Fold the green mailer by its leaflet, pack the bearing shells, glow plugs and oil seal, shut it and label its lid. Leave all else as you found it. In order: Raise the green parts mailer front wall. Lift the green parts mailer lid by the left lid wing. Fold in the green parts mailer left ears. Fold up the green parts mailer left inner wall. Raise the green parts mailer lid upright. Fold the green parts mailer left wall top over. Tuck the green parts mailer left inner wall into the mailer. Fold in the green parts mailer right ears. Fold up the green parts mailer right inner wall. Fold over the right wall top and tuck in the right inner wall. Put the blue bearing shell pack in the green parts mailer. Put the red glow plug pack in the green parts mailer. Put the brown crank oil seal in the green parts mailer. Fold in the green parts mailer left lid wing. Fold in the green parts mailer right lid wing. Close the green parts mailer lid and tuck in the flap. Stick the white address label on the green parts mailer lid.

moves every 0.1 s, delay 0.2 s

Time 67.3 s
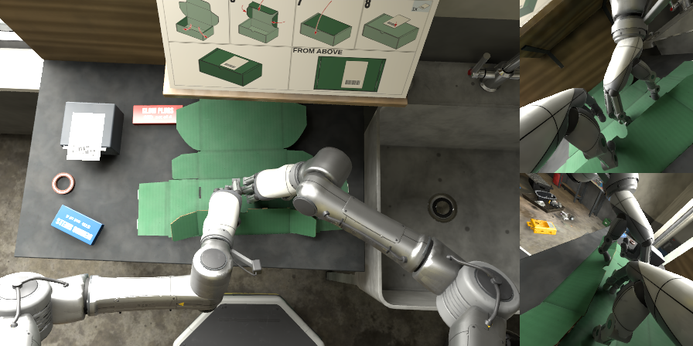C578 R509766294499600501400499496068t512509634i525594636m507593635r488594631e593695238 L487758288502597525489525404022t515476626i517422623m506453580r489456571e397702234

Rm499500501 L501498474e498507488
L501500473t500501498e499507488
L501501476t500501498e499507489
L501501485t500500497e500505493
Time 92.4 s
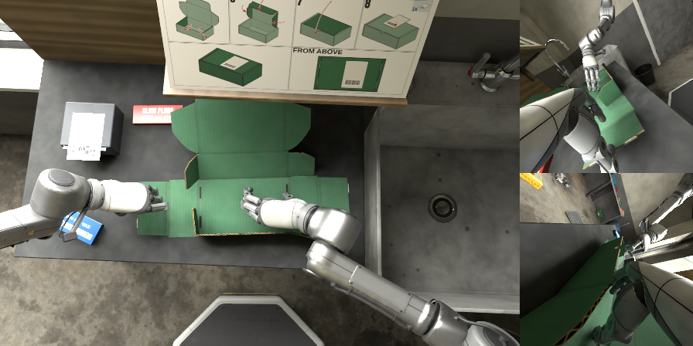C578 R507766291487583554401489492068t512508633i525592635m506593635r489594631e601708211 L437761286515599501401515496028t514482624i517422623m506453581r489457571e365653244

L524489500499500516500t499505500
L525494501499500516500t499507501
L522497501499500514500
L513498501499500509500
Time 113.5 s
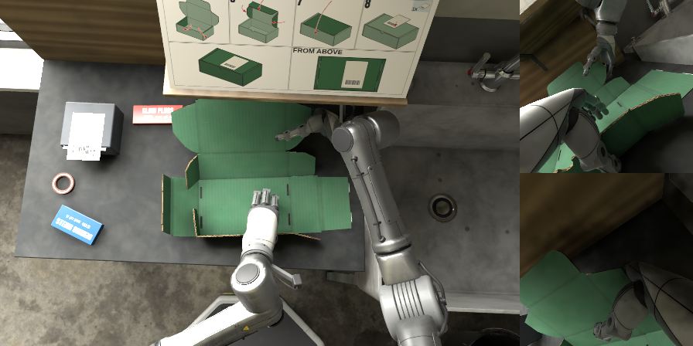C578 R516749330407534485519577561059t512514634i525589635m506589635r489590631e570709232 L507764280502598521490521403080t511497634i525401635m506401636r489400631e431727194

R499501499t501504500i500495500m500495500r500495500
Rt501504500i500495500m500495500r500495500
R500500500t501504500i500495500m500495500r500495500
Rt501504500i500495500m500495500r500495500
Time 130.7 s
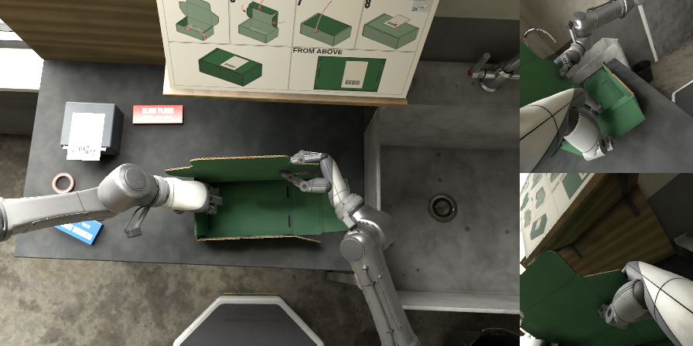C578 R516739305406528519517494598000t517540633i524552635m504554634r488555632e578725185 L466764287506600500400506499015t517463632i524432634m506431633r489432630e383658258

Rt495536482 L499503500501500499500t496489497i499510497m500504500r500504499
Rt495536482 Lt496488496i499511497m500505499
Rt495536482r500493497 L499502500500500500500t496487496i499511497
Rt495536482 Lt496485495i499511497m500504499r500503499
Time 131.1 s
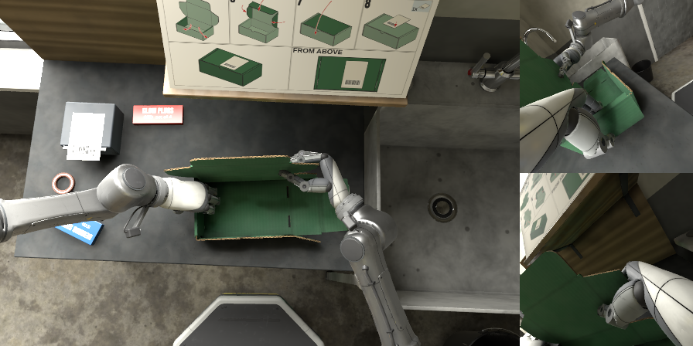C578 R516739305406528519517494598000t517540633i524552635m504554634r489555632e578725185 L466765287506600500400506498010t517460631i524435634m506434634r489434630e382659257

Rt495536482 Lt496484494i498511496m500504498r500503499
Rt495536482 Lt495483494i498512496m500505499r500503499
Rt495536482 Lt495482493i498513495m500505498r500503499
Rt495536482 Lt495481492m500505498
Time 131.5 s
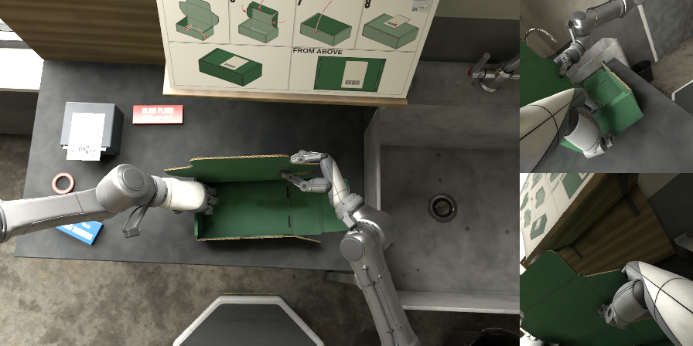C578 R516739305406528519517494598000t517540633i524552635m504554634r489555632e578725185 L465765287507600500400507498005t517458631i525438634m506437633r489437630e382659257

R500499500500500500500t495536482 Lt495479492i498514495m500506498r500503499
Rt495536482 Lt495478491i498515495
R500500499t495536482 Lt495477490i498515494m499507497
Rt495536481 Lt495475489i498517493m499508497r500504499
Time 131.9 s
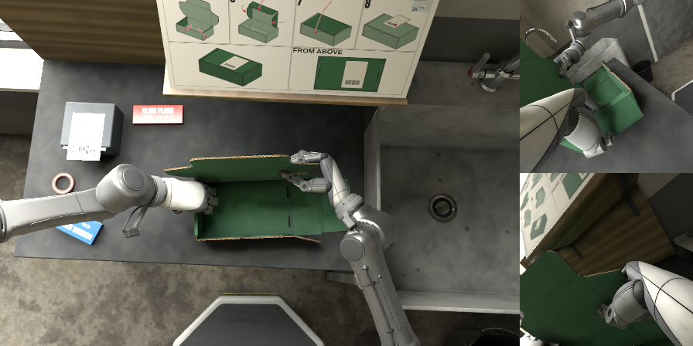C578 R516739305406528519517493598000t517540633i524552635m504554634r489555632e578725185 L465765287507600500400507499004t517458631i524438634m507438633r489438630e382659257

R500500499t495536482r500493497 Lt495474489
Rt495536482 Lt495474488
R500499499t496536482 Lt495472487i496517492m500508496r500505498
Rt496536482 Lt495471486i496518492m500509496
Rt496536482 Lt495471486
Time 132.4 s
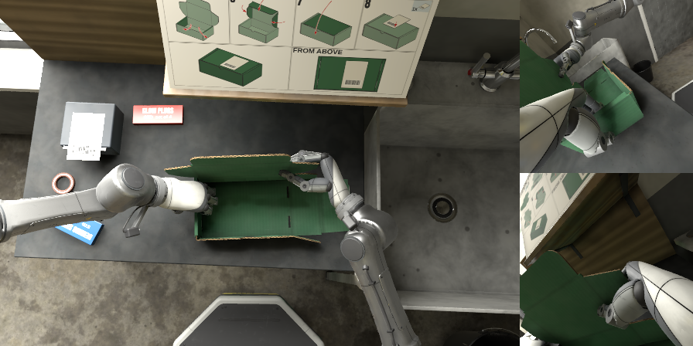C578 R516739305406528519517493598000t517540633i524552635m504554634r488554632e578725185 L465765287507600500400507499003t517458632i526439634m506439634r489438630e382659257

Rt496536482 Lt494470485i498519491
Rt497524490i495482490m501494497r501495498 Lt494470485m499509495
Rt499506498i499496498m500499499r500499500 Lt494470485
Rt500499500i500501500m500501500r500501500 Lt493471485
Lt493471485
Ri500501500m500501500r500501499 Lt492471486
Rt500500499r500501500 Lt492471486
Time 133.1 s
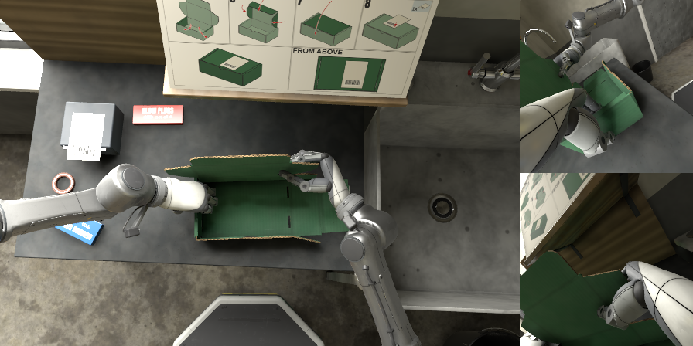C578 R517739305406529518517494598000t517538633i525554635m504555635r488555632e578725184 L465765287507600500400507499003t517458632i523439634m507439634r488438630e382659257

Rt500497500i500503500m499504500r500504500 Lt492471486
Rt499493500i501511499m500510500r500509500 Lt492471486
Rt498489501i500517500m501513501r500511499 Lt492471486
Rt498489501i500516501m502514501r500514500 Lt492471486
Rt498490501i499513501m502513501r501510499 Lt492471486
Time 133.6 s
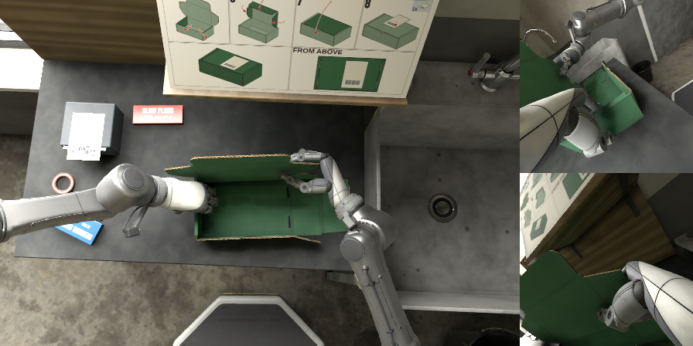C578 R516739305406528519517494598007t516535633i525558635m504559635r488560632e578725184 L465765287507600500400507499003t517458632i523439634m506439634r488439630e382659257

Rt499494500i500508500m501509500r501511500 Lt492471486r501505498
Rt500498500 Lt492471486i499519492
Ri500502500 Lt492471486
Rt500501500 Lt492471485i498518492
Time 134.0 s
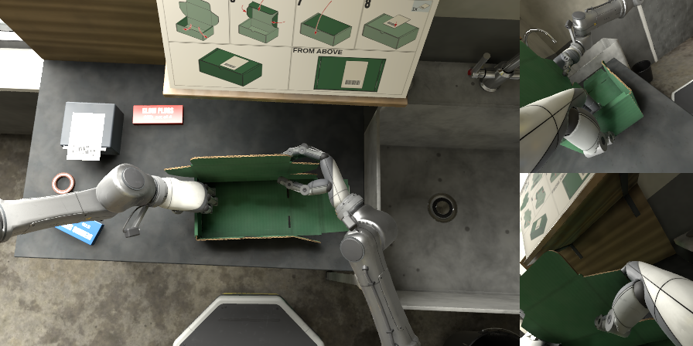C578 R516739305406528519517494598037t514523634i525576635m506576636r489574631e578725184 L465765287507600500400507499003t517458632i523439634m506439634r489439630e382659257

Lt492470486i496516493
Lt492470486
Lt492471486i497517492m499510495
Lt492471486i497518492
Lt492471486
Lt492471486
Lt492471486
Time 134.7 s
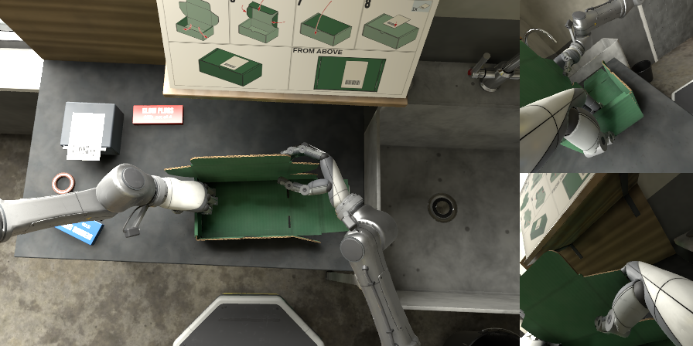C578 R516739305406528519517494598039t514523634i525578635m506578635r489579631e578725184 L465765287507600500400507499003t517458632i524439634m506439634r490439630e382659257

R504499500 Lt492471486
R515498502 Lt492470486
R529498504 Lt492470486
R541497503 Lt492470486
R547495500499499499500 Lt492470485
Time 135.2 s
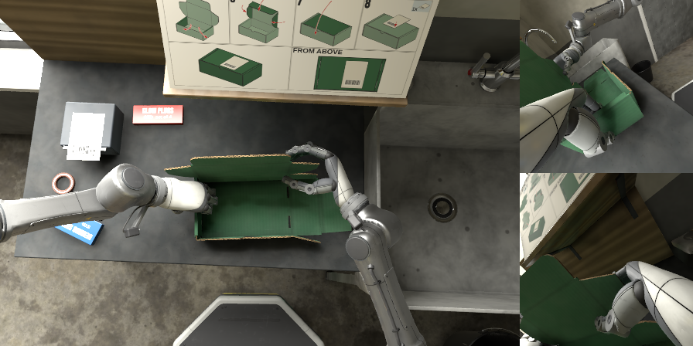C578 R520738306406528519518494598039t514523634i525578635m506578635r489579631e581724185 L465765287507600500400507499003t517458632i524439634m506439634r490439630e382659257

R543495493499496494500 Lt493470485
R533495487499492490500 Lt493470485
R518496483499490488500 Lt493470485
R505496481499489486500 Lt493470485
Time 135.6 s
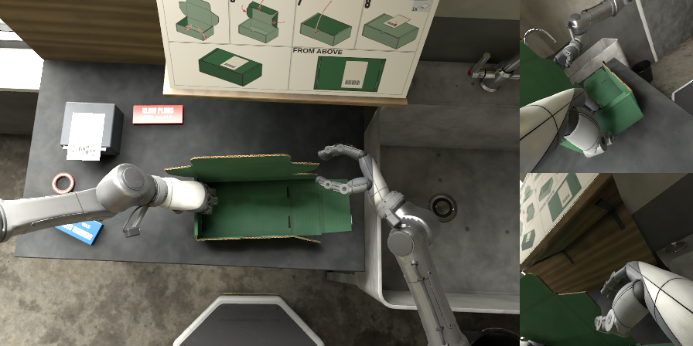C578 R539737304407534515514494599039t514523634i525578635m506578635r489579631e596718185 L465765287507600500400507499003t517458632i524439634m506439634r490439630e382659257

R498497480498489485500 Lt493470485
R496497480498489485500 L500502500t493470485
R496497480499488485500 Lt493470485
R495497480499488485500 Lt493470485i498517492
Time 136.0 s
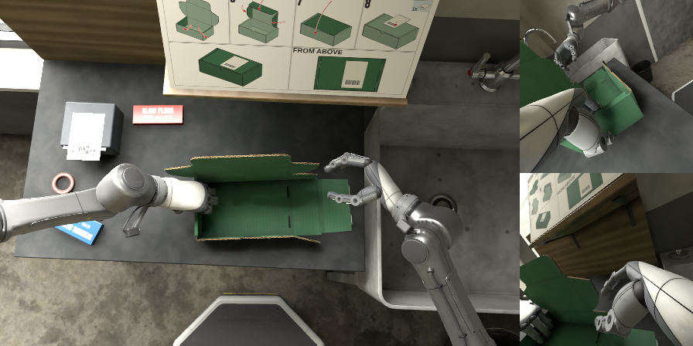C578 R541737295415553500497495600039t514523634i525578635m506578635r489579631e607711185 L465765287507600500400507499003t517458632i524439634m506439634r490439630e382659257

R493497480499488485500 Lt493470485
R488498480501488486500 Lt493470485
R480499480505488487500 Lt493470485i497516493
R472500481508489489500 Lt493470485
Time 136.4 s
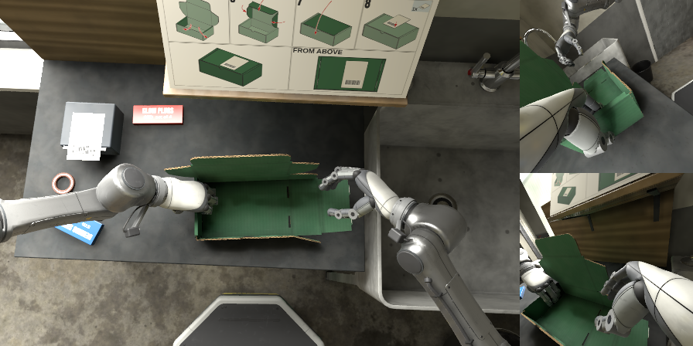C578 R540737287428568487482499598039t514523634i525578635m506578635r489579631e614706187 L465765287507600500400507499003t517458632i525439634m506439634r490439630e382659257

R463500483512489492500e482514501 Lt493470485
R456501485514490495500t500499500i500501500m500502500r500501500 L500502499t493470485i498518492m500510495
R453502485515490496500 Lt493470485
R454503485515490496500 L500501499t493470485
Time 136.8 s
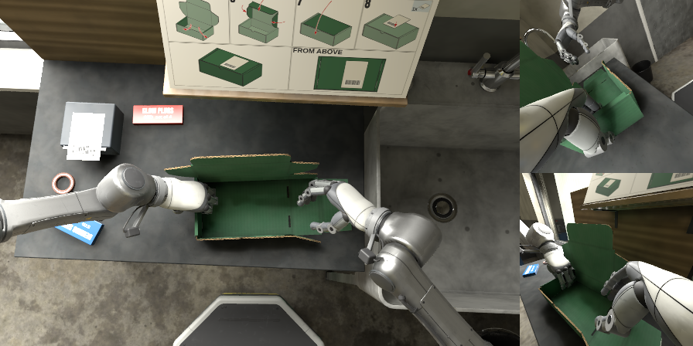C578 R527737279444582486463490592039t514523634i525578635m506578635r489579631e611708188 L465765287507600500400507499003t517458632i523439634m506439634r490439630e382659257

R455502485515490496500 Lt493470485i498517492
R455502484515491496500 Lt493470485
R454503484515491496500 Lt493470485i498517493
R454503484515490496500 Lt493470485i497516493
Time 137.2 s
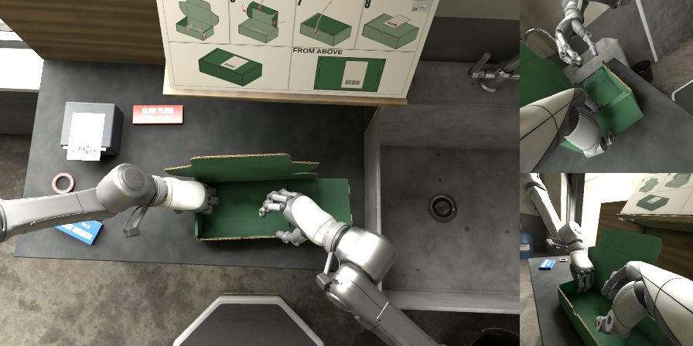C578 R507739274451587497449474582041t514522634i525579635m506580635r489580631e600716187 L465765287507600500400507499003t517458632i525439634m506439634r490439630e382658257

R454504485515490496500 Lt493470485
R454506487514491496500 Lt493470485
R457512491511494497500 Lt493470485i497517493
R462515495506496499500 Lt493470486
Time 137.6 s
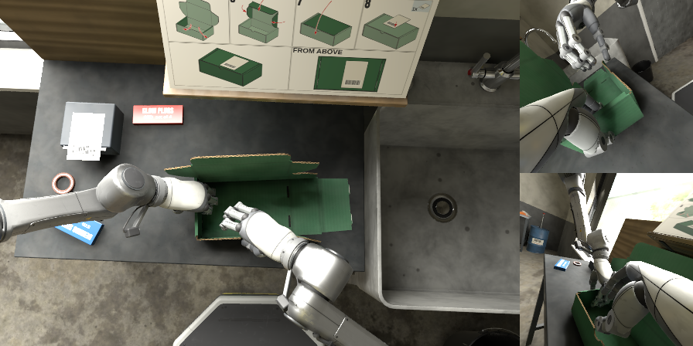C578 R487741269457590510436462567041t514522634i525579635m506580635r489580631e587722186 L465765287507600500400507499003t517458632i525439634m506439634r490439630e382658257

R471515498503498500500 Lt493470486
R481512500 Lt493470486
R492507500500500500500 Lt493470485
Lt493470485
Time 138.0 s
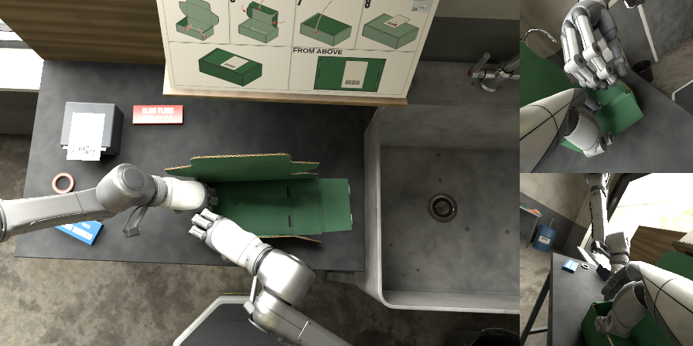C578 R472747268458590516432458560041t514522634i525579635m506580635r489580631e574726186 L465765287507600500400507499003t517458632i525439635m506439634r490439630e382658257

Lt493470485
R501499499 Lt493470485
Lt493470485
Lt493470485
R501500499 Lt493470485
R502500500 Lt493470485
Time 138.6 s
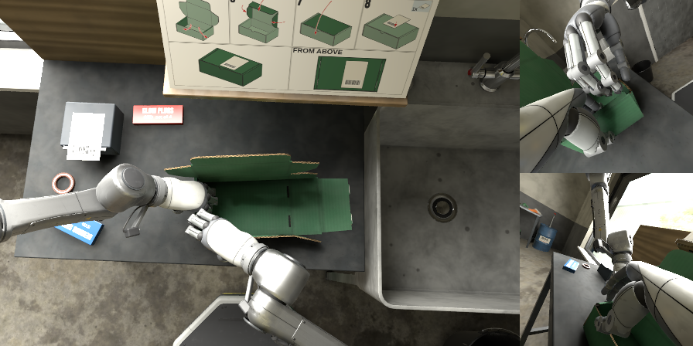C578 R471748268458590515432458560041t514522634i525579635m506580635r489580631e572726186 L465765287507600500400507499003t517458632i525439635m506439634r490438630e382658257

Lt493470485
Lt493470485i497517492
Lt493470485
Lt492471486
R501502498 Lt491475488i497514494m500508495
R502505496500499500500 Lt490479490i498512495m500507496r499504498
R503508495500498500500 Lt490481492i498511496
